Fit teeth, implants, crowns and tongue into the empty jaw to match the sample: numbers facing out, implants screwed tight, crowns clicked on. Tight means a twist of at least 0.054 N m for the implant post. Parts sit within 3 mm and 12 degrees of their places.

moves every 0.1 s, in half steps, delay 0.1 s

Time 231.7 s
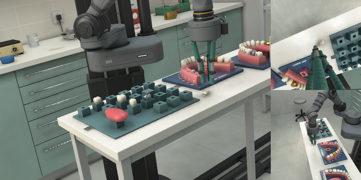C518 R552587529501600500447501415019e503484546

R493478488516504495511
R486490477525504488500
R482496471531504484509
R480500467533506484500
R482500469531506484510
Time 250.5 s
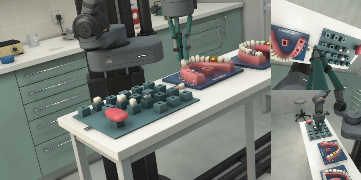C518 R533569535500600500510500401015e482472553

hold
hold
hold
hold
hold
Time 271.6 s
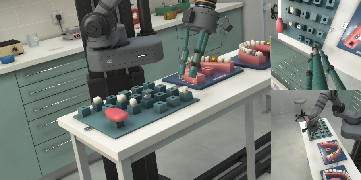C518 R535579517470592477486520597030e507483549

R487500491520504473497
R485502491520504473500
R485502489520504473500
R487504491520504475500
R489508491518504477500
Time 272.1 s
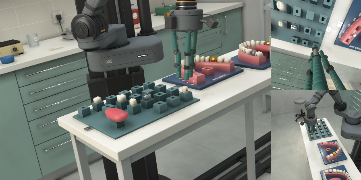C518 R531579515491599493492506599027e493479545

R494512494511502485500
R498514498
R502510500
R500506500
R498504500
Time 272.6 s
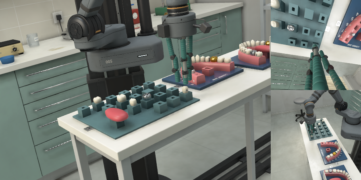C518 R530582514500600500493500600027e487480542

hold
hold
hold
R500508498500514500500e496508500
R500516498500528500500
R500520498500530500500
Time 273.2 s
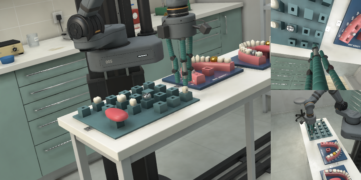C518 R530583514500600500501500600027e487481542

R502522500500526500500
R500522500500516500500
R498520500
R498512500
R500504500
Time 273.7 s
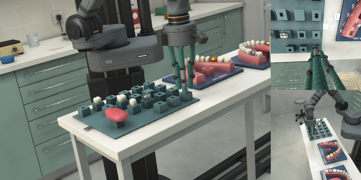C518 R530589514500600500516500599027e489483540

hold
hold
R500500500500500500485
hold
hold
hold
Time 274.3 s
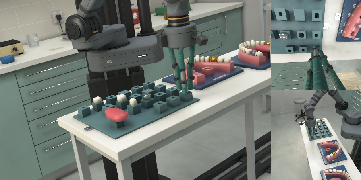C518 R530589514500600500516500599020e489483540

hold
hold
R500492500
R502480500
R502468500
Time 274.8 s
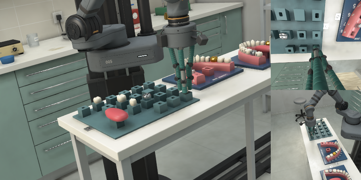C518 R530589514500600500516500599018e489483541

R500460500
R498462500500500500500
R498472500
R500484500
R502494500
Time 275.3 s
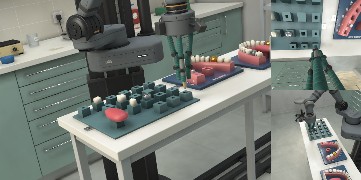C518 R530580514500600500516500599018e486479543

hold
hold
hold
R500486502500472500500
R500472504500444500500
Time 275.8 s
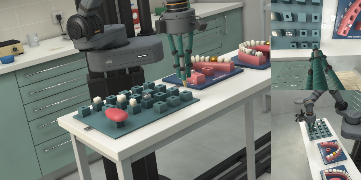C518 R530579514500600500514500599018e486479543

R501466510500434500500
R503470518500432500500
R504478524500434500500
R504484530502434500500
R504490534502432502500
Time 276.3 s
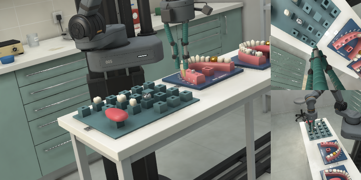C518 R531570519501600500447501585018e483475547

R504494534500432502500
R504498534500432500500
R504500536502434500500
R504500536502434500500
R504500534502434500500
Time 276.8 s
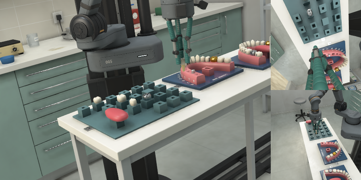C518 R532570528500600499409500542018e482474550

R504500534502434500500
R504500534502434500500
R504500536500432502500
R504500536500432502500
R504500534502434500500
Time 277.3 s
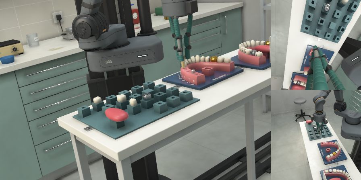C518 R533570537500600499402500479018e482472554

R504500534502432500500
R502500534502432500500
R504500534502434500500
R504500536502434500500
R504500536500434502500
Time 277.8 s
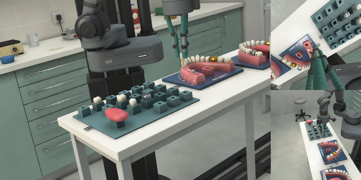C518 R534570547500600500434500425018e482471557

R504500534500432500500
R504502534502432500500
R504500536502434500500
R504500534500434500500
R504502534500432502500
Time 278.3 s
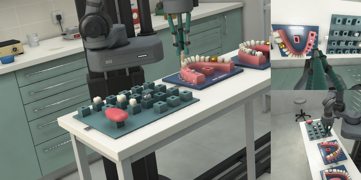C518 R535570556500600500492500400018e482470560

R504502536502432502500
R504502536502434500500
R504502534502434500500
R504502534500432500500
R504504534500434500500
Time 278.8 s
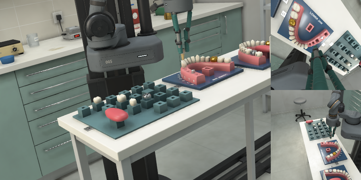C518 R537570567500600500559500419018e485469562

R504508532500436500500
R502512528502440500500
R501514516502464500500
R500516504
R500512500
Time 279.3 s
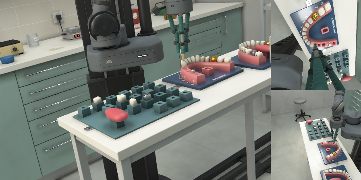C518 R537573573500600500587500450017e487470564

R500506500500500500500
hold
hold
hold
R502522498e508510505
R502542498
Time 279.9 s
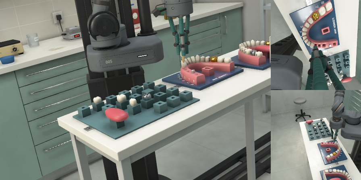C518 R537575573500600500587500450017e488470564

R498544500
R500534500
R500530498
R498526500
R498516500
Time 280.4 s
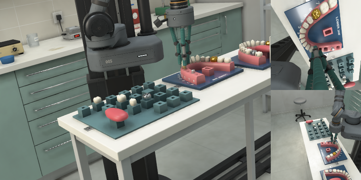C518 R538585572500600500587500450017e493473565

hold
hold
R498502498498500502510
R498502498498500502507
R500500500500500500500
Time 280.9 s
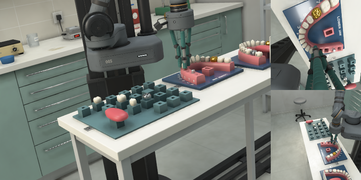C518 R537587572500600500587500450020e494474566

hold
R500500500
hold
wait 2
R500480500
R500460498
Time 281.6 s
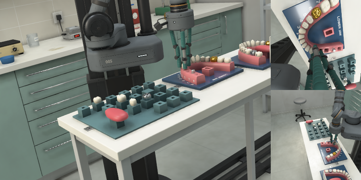C518 R538587572500600500587500450025e494474566

R493458490500506500500
R487468479500512500500
R471478458500520500500
R456488437500526502500
R445494424500530502500
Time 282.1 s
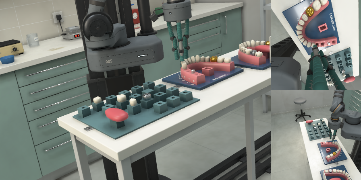C518 R533577566501600500580500441025e483470562

R442498416500532500500
R440500414498534500500
R440500414498534502500
R440500414498534502500
R440500412498534500500
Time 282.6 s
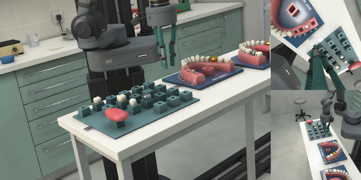C518 R518577544500600501561500421025e472469558

R440500412498534500500
R440500414498534502503
R440502412498536502500
R442502414498534500500
R444504416498532500500
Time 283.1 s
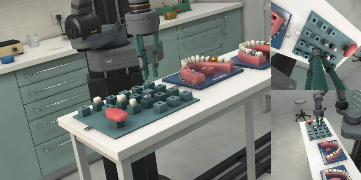C518 R500577518501600501528501404028e464470550

R449506423498530502500
R462510440498524502500
R475512460498516502500
R489514479496508500500
R498516494
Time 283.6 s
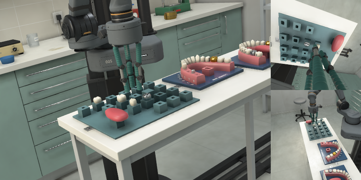C518 R489579502500600501507501400028e463473542

R500512502
R500506500
hold
R500502500
hold
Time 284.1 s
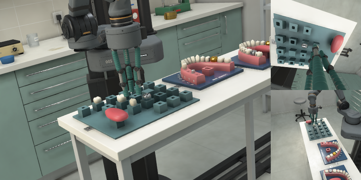C518 R489582502500600499507499400028e463473542

hold
hold
R500518498
R500534496
R498536498
R500526498
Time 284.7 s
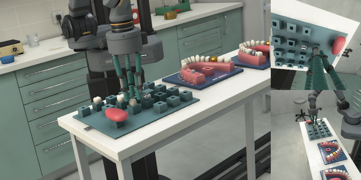C518 R489588501500600500507500400028e465475539

R500512500500500500500
hold
R500500500
hold
R500500500500500500487
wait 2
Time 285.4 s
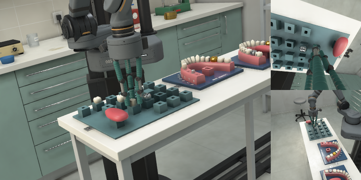C518 R489589501500600500507500400023e465476538

hold
hold
hold
R500498500
R500478500
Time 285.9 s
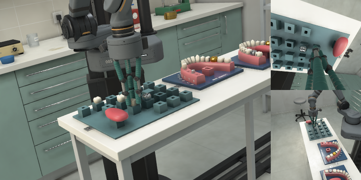C518 R489589501500600500507500400019e465476538

R500454500500498500500
R504434506500486500500
R509424511500474500500
R522436529502470502500
R535456548502470502500
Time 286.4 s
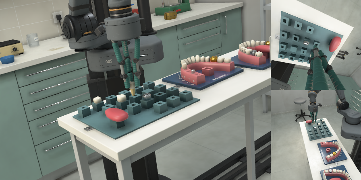C518 R490574503501600499519499402019e462472545

R551478567500468502500
R560492580502464500500
R564500586502462500500
R564500584502462500500
R564500586502462500500
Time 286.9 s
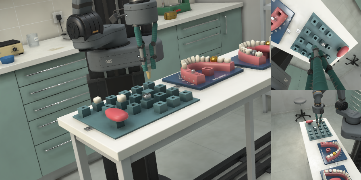C518 R505570523500600499550499413019e463469555

R564500586504464500500
R564502586502462500500
R564502586502462500500
R564502586502462500500
R564502586502462498500
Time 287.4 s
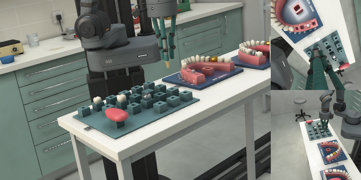C518 R522570546499600499577500437019e471468559

R564504582502464498500
R559506576504466500500e551512515
R546510559502474500500
R529512540502482498500
R515514519502490498500
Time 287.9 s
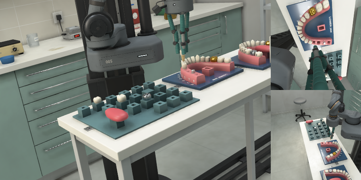C518 R538572567500600499593500463019e486470563

R504516506
R500512500
R500506498
R500502500
R500502500
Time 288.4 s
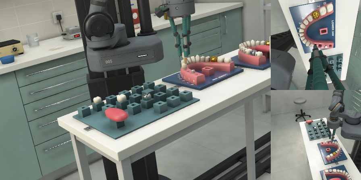C518 R538575568500600500594500465019e488471563

hold
hold
hold
R500522498
R500542498
R500542500
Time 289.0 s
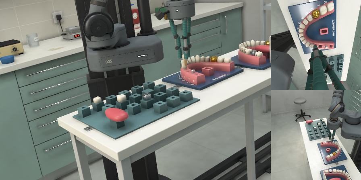C518 R538579567500600500594500465019e491472563

R500532500
R500528500
R498526500
R498516500
hold
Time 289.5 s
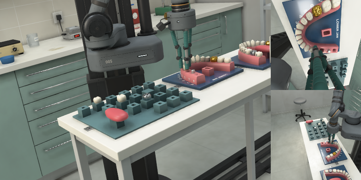C518 R538587567500600500594500465019e494474564

hold
R500500500500500500510
R500500500500500500506
hold
hold
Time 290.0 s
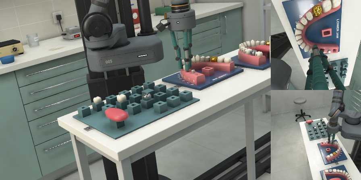C518 R538587567500600500594500465025e494474564

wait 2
R500480500
R500460498
R491458491500508500500
R479468479500516500500
R459478463500526500500
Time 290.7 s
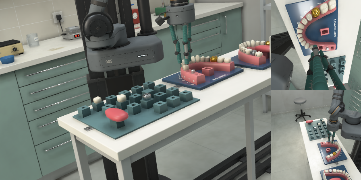C518 R537580567500600500593500463025e490472563

R440488448500534502503
R432496439500536502500
R432500439500536500503
R430500437500538500500
R430500437498538502500
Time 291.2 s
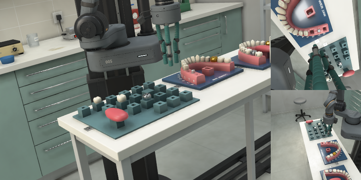C518 R522577553501600500577500437029e474469560

R430500439498538502500
R432500437498538502503
R432500437500538500500
R430500437500538500500
R430500437498538502500
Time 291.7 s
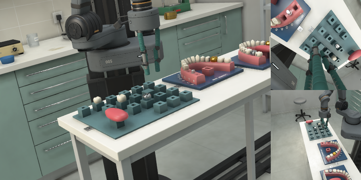C518 R501577533501600501546500411032e460468558

R432502439498538502500
R434504438498536502500
R436504440498534502503
R449508451498530502500
R464512466498522502500
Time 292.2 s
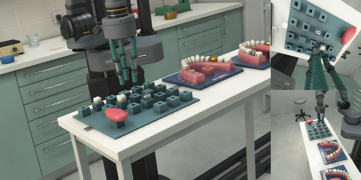C518 R483578517501600501514501401032e454469554

R483514483
R495514492
R500512500498500500500
R502508500
hold
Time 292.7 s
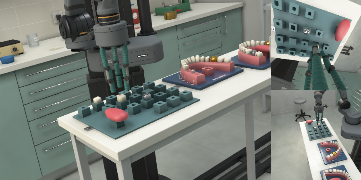C518 R479581514500600500507500400035e455470552

hold
hold
hold
R498514500
R498528500
R500528500
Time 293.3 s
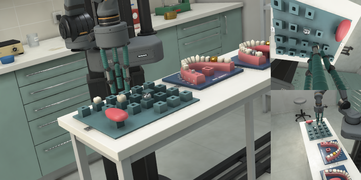C518 R479583513500600500507500400035e455470551

R500520500
R498512500
hold
hold
R502498500
